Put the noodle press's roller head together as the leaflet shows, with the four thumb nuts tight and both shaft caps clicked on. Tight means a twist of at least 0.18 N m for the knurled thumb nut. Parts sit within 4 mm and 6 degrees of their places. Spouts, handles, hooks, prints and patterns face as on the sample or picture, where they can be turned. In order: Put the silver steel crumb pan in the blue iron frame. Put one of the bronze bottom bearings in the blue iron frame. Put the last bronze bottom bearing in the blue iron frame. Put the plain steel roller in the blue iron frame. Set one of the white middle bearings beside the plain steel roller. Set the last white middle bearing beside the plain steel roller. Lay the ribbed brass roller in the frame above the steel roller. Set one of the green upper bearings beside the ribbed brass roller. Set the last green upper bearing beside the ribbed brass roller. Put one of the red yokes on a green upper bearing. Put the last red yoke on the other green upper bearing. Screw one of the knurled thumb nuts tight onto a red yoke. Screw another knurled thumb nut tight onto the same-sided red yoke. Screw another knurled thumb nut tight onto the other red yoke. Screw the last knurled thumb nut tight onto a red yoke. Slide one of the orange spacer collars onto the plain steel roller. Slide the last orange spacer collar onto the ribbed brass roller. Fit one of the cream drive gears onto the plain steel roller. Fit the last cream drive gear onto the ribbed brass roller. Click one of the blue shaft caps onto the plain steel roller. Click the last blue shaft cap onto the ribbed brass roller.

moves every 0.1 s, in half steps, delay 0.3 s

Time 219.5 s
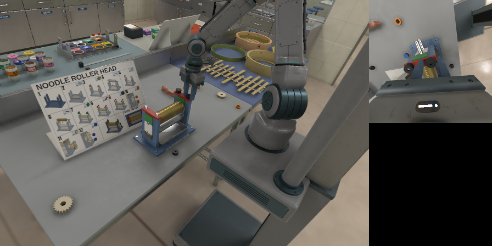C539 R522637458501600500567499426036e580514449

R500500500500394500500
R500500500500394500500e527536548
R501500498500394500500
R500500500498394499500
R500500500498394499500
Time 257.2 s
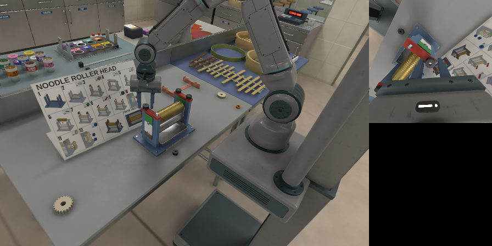C539 R478637431501600500404501471036e543520430

R500500500498392499500e508514542
R500500500498390499500
R500500500500390500500
R501500498500392500500
R500500500498392499500e509520545
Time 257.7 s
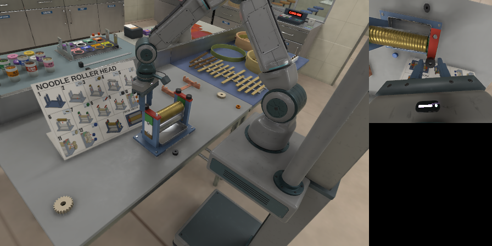C539 R478637431501600500466501406036e544522438

R501500503498392499500
R501500503500392500500
R501500498500392500500e506526541
R501500498500390500500
R499500502498390499500
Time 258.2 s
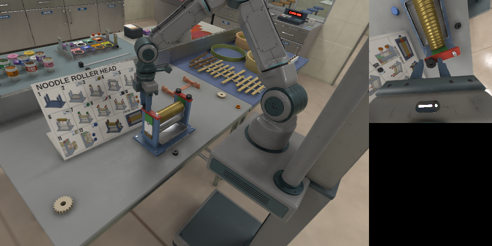C539 R478637432501600500571499429036e547528451

R500500500498392499500
R500500500500400500500e503532538
R500500500500438500500
R500500500499478502500
hold
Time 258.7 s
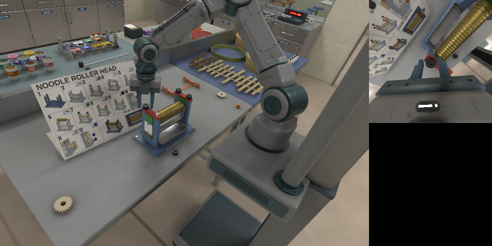C539 R478637431501600501597498522036e548536462

R501500498500500500484
hold
hold
hold
R500500500500500500493
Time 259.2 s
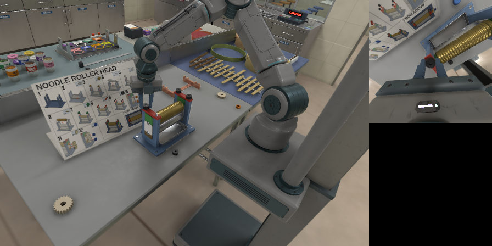C539 R478637431501600500595499532025e549537463

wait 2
R500502500500546500504
R500502500500592500500
R500502500500608500500
R500502500500610500500e495472462
R500502500500610500500
R500502500501610498500
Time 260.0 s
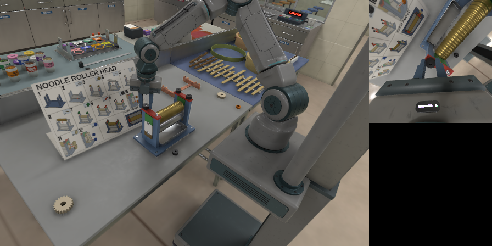C539 R478637431501600500599499488025e548534459

R500502500501610498500
R500502500500610500500e492480462
R500502500502610501500
R499502502503608499500
R499502502501608498500
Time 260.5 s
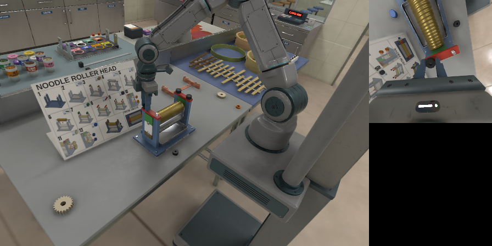C539 R478637431501600500530499405025e546525446

R499502502500610500500e493488465
R499502502502610501500
R499502502502610501500
R499502502502610501500
R499502502501608498500e493494470
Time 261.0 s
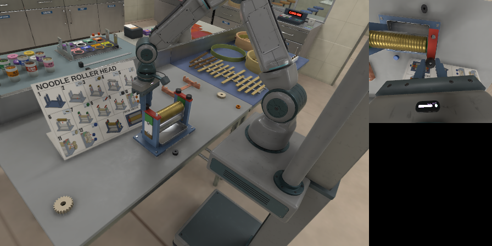C539 R478637431501600500441500419025e545522437

R499500502501608498500
R499500502503610499500
R499500502503610499500
R499500502502608501500
R499500502500608500500
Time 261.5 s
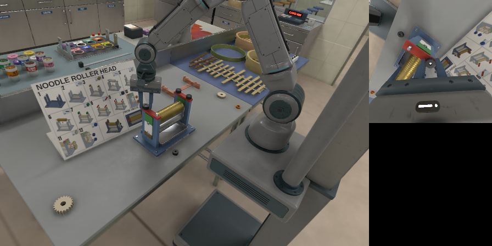C539 R478637431501600500400501509025e543519428

R499500502500610500500e493498474
R499500502502610501500
R499502502502602501511
R499500502503564499500
R500500500
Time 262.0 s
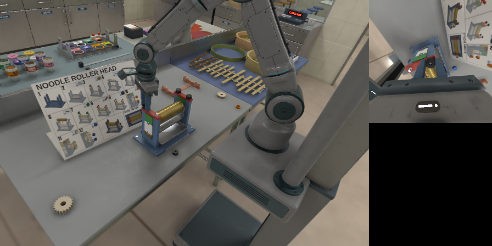C539 R478637431501600500467501594025e540518417

R503500499500502500500
R502500501500492500500
R500500500500454500500
R500502500500412500500
R502500501500394500500
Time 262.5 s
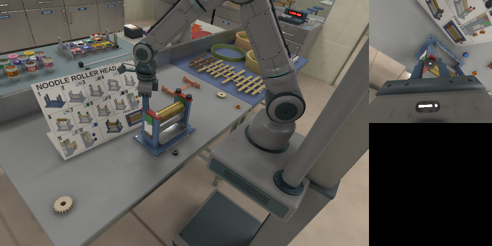C539 R478637432501600500494500600036e539518414

R500500500498392499500
R501500498498392499500
R500500500500390500500
R500500500500390500500
R500500500498392499500
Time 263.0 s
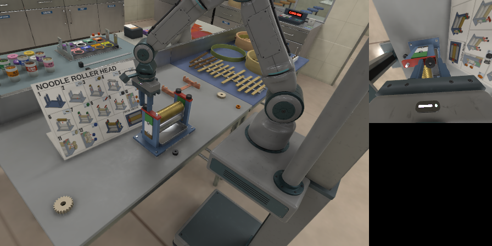C539 R478638431501600500416501554036e541518422

R500500500498392499500e509508540
R500500500500392500500
R502500501500392500500
R500500500498392499500
R500500500498392499500
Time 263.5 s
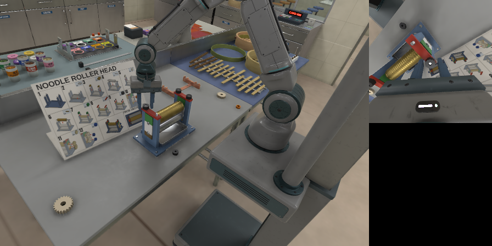C539 R478638431501600500407501464036e543519429

R500500500500392500500e508514542
R500500500500390500500
R500500500498390499500
R500500500498392499500
R500500500500392500500
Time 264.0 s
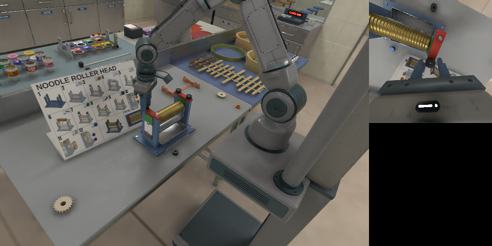C539 R478637431501600501483501401036e545522439

R500500500500392500500
R500500500500392500500e507526544
R500500500500392500500
R502500501498392499500
R501500498498392499500
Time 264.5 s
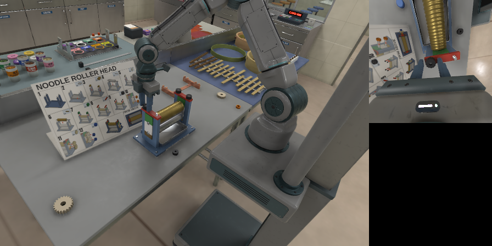C539 R478638431501600501582499443036e547529452

R500500500500398500500
R500500500500436500500
R500500500
R500500500500498500500
R500500500500500500484
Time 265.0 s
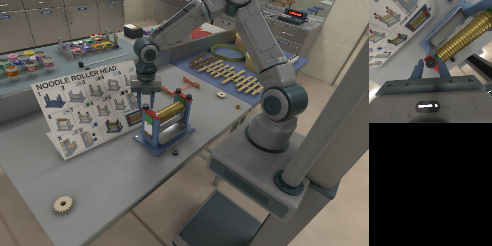C539 R478637431501600500596499528036e548535460

hold
hold
hold
R500500500500508500500e501502503
R500500500500546500493e498490490
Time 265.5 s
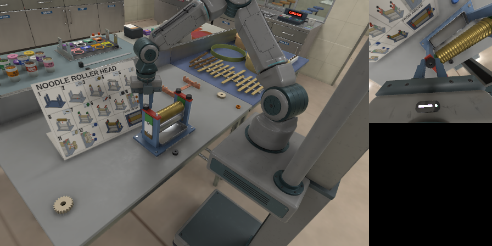C539 R478637431501600500596499529025e548536461

R500502500500588500500
R500502500502606501500
R500502500502610501500
R500502500500610500500e497476462
R500502500500610500500
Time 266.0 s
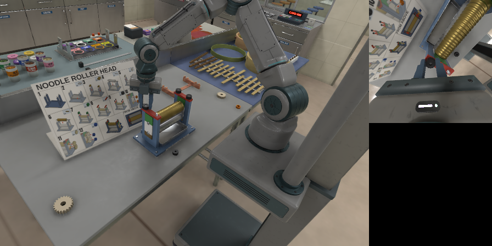C539 R478637431501600500599499485025e548533458

R500502500500608500504
R500502500502608501500
R500502500503610499500e492482462
R500502500501610498500
R500500500500610500500
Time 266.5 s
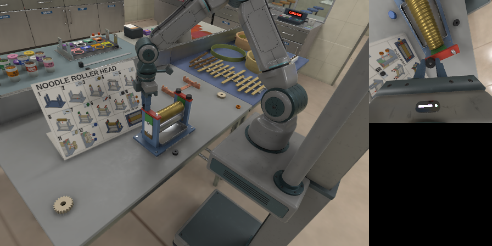C539 R478638431501600500528500404025e546524444

R500500500500610500500
R500500500500608500500
R499500502502608501500
R499500502502610501500
R499500502501610498500e493494470
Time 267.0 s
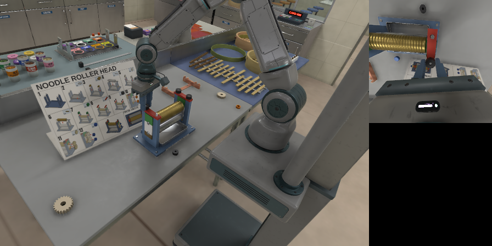C539 R478638431501600500431501427025e544521434

R499500502501608498500
R499500502502608501500
R500500500503610499500
R500500500501610498500
R500500500500610500500
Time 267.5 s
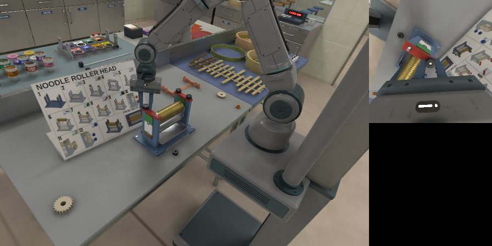C539 R478638431501600500401501512025e542519427

R500500500500610500500e493498474
R500500500503608499500
R500500500501600498511
R500500500500564500500
hold
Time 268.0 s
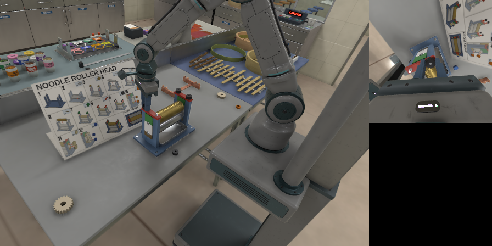C539 R478638431501600500470500595025e539518416

hold
hold
hold
R502500501500454500500
R502500501500410500500
R499500502500394500500
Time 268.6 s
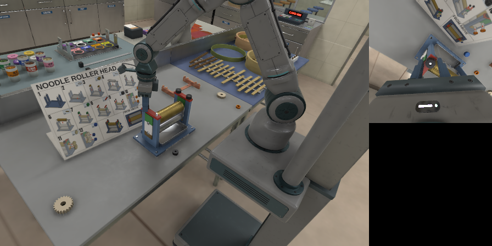C539 R478638431501600500498500600036e539518413

R500500500500392500500
R500500500500390500500
R502500501500392500500
R500500500498392499500
R500500500498392499500
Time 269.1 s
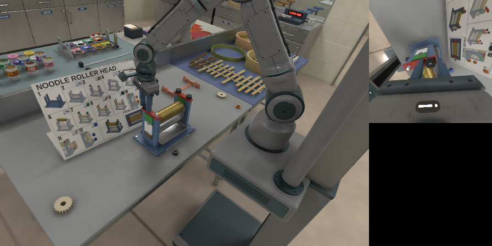C539 R478638431501600501423501564036e541518420

R500500500500392500500
R500500500500392500500e507508539
R500500500498392499500
R499500502498392499500
R500500500500392500500
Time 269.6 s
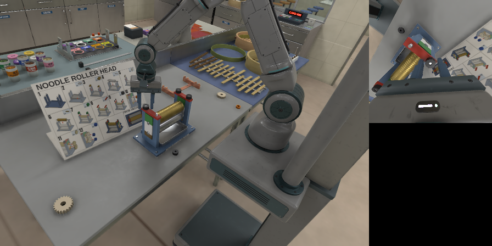C539 R478638431501600501403501478036e542519427

R500500500500392500500
R500500500500392500500
R502500501498392499500e508518542
R503502499498392499500
R500500500500392500500
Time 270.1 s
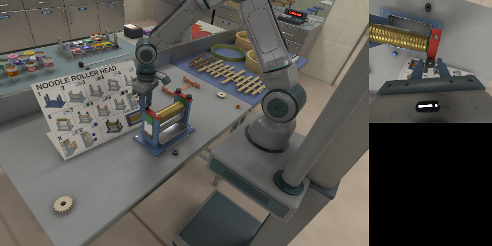C539 R478638431501600501469501405036e544522437

R498500499500392500500
R500500500500392500500e506524546
R500500500500392500500
R502500501498392499500
R500500500498392499500
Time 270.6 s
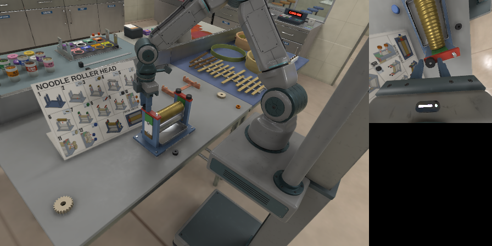C539 R478638431501600501565499424036e546526447

R500500500500400500500
R500500500500436500500
hold
hold
R500500500500500500484
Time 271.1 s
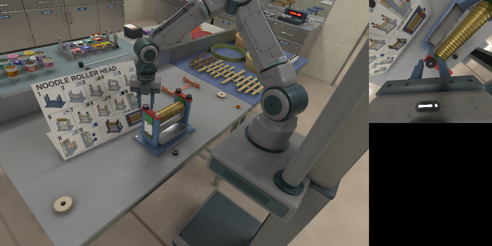C539 R478638431501600501598499520036e548534459

hold
hold
hold
R500500500499508502492
R500500500499546502500e501492489
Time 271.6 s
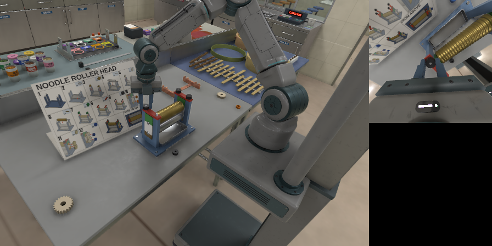C539 R478638431502600500597498525025e548534459

R500500500500584500500
R500500500500602500500
R500500500500604500500
R500500500501604498500
R500500500501606498500e491480464
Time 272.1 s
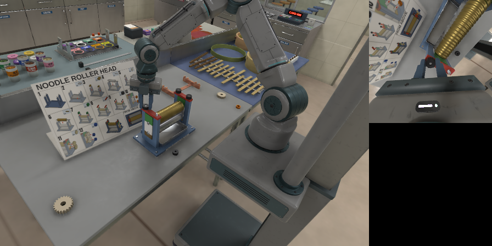C539 R478638431501600500598499482025e548532456

R500500500502608501500
R500500500502608501500
R500500500500606500500
R500500500500606500500
R502500501500606500500e494488468
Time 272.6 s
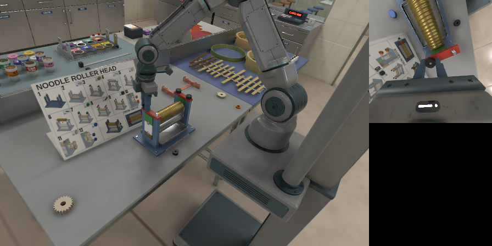C539 R478638431501600501539500408026e546525446

R500500500500606500500
R500500500500608500500
R500500500502606501500
R500500500502606501500
R500500500500606500500
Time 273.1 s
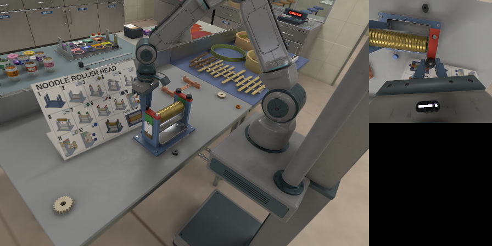C539 R478638431501600500444501417025e544521436

R500500500500606500500e494496472
R500500500500608500500
R500500500500606500500
R500500500500606500500
R500500500501608498500
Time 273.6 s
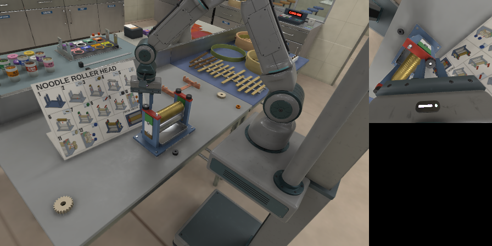C539 R478638431501600500400501502026e542519426

R500498500501606498500
R500498500500606500500
R500500500502600501510e497500476
R500500500500562500500
R500500500500522500500
